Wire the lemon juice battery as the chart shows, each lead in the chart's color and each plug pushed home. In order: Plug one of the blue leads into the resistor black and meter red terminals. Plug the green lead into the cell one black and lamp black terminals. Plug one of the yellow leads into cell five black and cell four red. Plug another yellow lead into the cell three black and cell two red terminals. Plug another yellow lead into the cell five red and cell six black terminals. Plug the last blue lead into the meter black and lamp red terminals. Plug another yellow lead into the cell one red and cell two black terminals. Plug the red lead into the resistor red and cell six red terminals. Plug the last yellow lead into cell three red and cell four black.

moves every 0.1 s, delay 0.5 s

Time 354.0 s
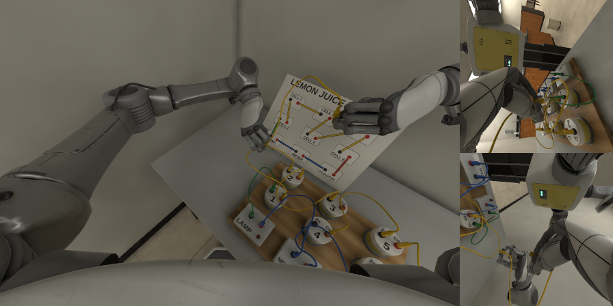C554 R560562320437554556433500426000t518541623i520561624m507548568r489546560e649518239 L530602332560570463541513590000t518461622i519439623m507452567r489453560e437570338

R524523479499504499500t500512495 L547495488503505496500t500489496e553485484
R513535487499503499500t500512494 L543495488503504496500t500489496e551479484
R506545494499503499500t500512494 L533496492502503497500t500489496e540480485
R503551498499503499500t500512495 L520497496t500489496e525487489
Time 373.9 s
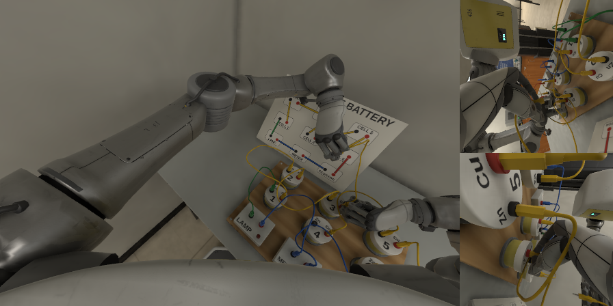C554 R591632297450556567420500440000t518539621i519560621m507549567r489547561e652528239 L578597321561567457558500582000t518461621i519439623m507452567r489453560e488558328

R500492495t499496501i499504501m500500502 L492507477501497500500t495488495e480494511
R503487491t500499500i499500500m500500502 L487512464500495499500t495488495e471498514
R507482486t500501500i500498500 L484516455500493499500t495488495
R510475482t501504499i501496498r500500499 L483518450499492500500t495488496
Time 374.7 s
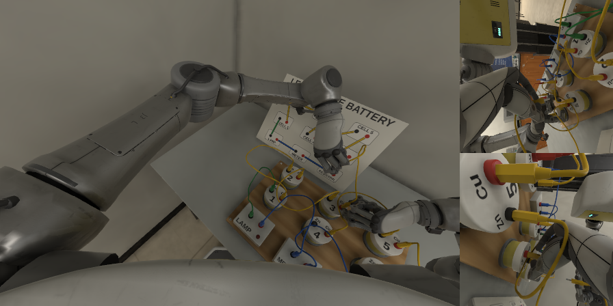C554 R592629295451556567420500440012t516531622i518571624m507547579r489543572e651526236 L575601310563567461553499585000t518461621i519439623m507452567r489453560e479555333

R501455483 L493524479499497500500t495488496
R501466488500498501500 L496526489t495488495
R500479493 L498525496t495488495
R500490497 L499519500t495488495
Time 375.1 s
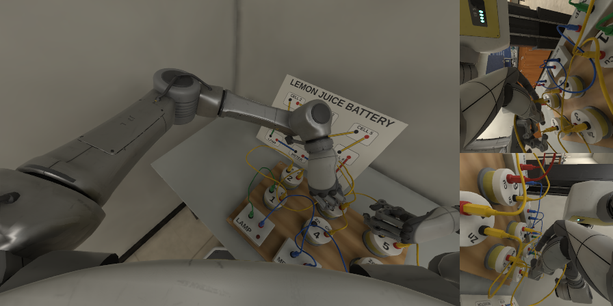C554 R596615287450556566420500440010t517532622i518570624m507547580r489544571e647514225 L569610290567568469543499590000t518461621i519439623m507452567r489453560e467560336

L499511500t495488496
L499505499t495488496
Lt495488496
Lt495488496
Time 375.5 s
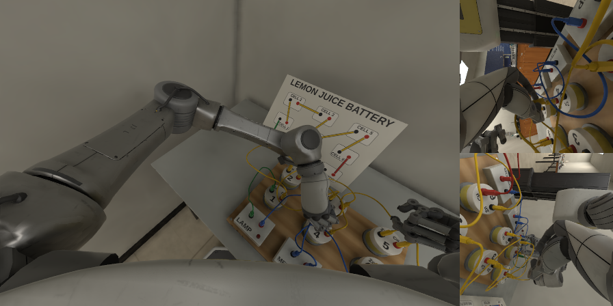C554 R597598281449556565422500438010t517532622i518570624m507547580r489543572e638502213 L567621282568567471539500592000t518461621i519439623m507452567r489453560e464568336

Lt495488496
L500499498t495488495
L501501497t495488495
L501502496t495488495
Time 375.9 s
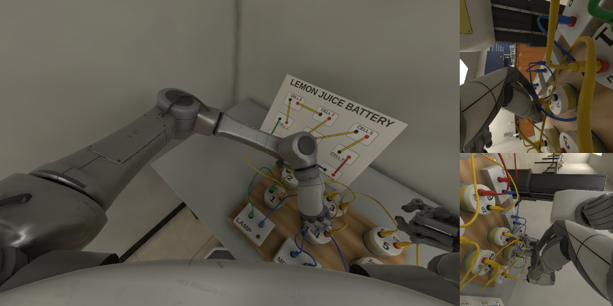C554 R597597280448556565422500438010t517532622i518570624m507547580r489543572e636500211 L567626282568567471540500592000t518461622i519439623m507452567r489453560e464572335

L500503497t495488496
L498503499t495488496
L498503500t495488496
L498503500t495488496
L498504499t495488496
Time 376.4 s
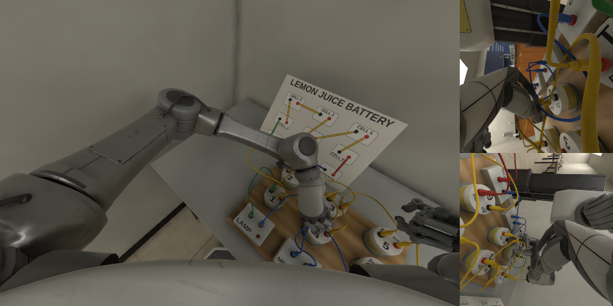C554 R597597280448556565422500438010t517532622i518570624m507547580r489543572e636500211 L568626282568567471540500592000t518461621i519439623m507452567r489453560e465572335

L498504499t495488495
L497502500t501488496
L496500500t501488496
L495501501t501488496
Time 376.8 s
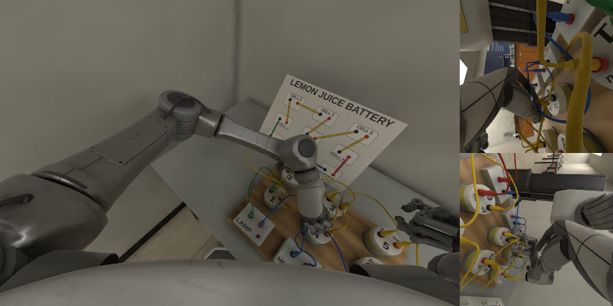C554 R597597280448556565422500438010t517532622i518570624m507547580r489543572e636500211 L568628282568567471540500592000t518461622i519439623m507452567r489453560e465573334

L495502502t501488496
L496502501t501488496
L497502500t501488496
Lt501488496
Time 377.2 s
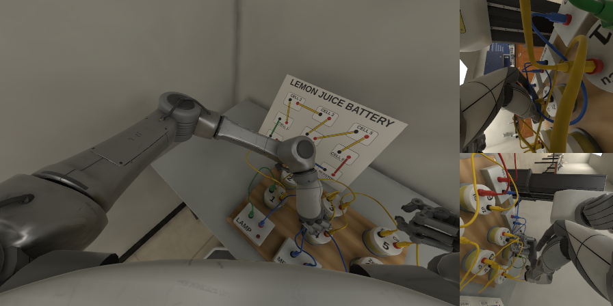C554 R597597280448556565422500438010t517532622i518570624m507547580r489543572e636500211 L567629282568567471540500592000t518461621i519439623m507452567r489453560e464574334

Lt501488496
Lt501488496
Lt501488496
Lt501485494i503515492m500500501
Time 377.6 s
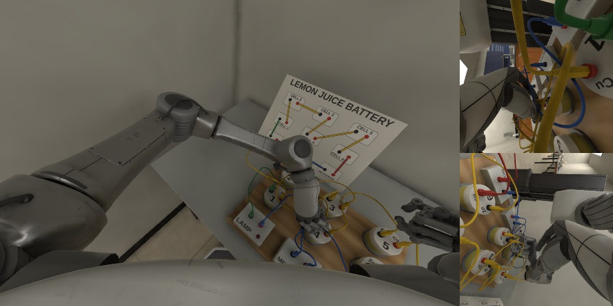C554 R597597280448556565422500438010t517532622i518570624m507547580r489543572e636500211 L566630283568567471540500592000t518461622i519439623m507452567r489453560e463574334

Lt503475489i505523486r500501501
Lt503472486i506526482
L500503499t503472486r499500500
L500506499t503472486
L500507499t503472486
L500506499t503472486m500500499
